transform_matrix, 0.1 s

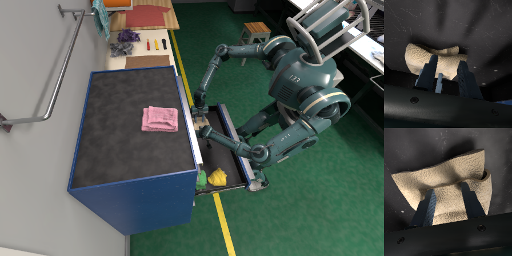R 454 -196 600, 0 22 -98, -100 2 0, 40. L 479 -59 631, 0 -55 -83, 100 1 0, 32. Base. Camera 712 651 1639, -15 -60 -79, -98 19 4
right matrix: -0.017 -1.000 0.001 0.454 -0.976 0.016 0.219 -0.196 -0.219 0.003 -0.976 0.600; gripper: 0.040
left matrix: -0.007 1.000 0.000 0.479 0.833 0.005 -0.553 -0.059 -0.553 -0.004 -0.833 0.631; gripper: 0.032
base: 0.000 0.000 0.000

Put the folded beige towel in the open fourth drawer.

right matrix: -0.016 -1.000 0.001 0.454 -0.976 0.016 0.219 -0.196 -0.219 0.003 -0.976 0.600
left matrix: -0.010 1.000 -0.005 0.469 0.857 0.006 -0.516 -0.073 -0.516 -0.009 -0.857 0.635
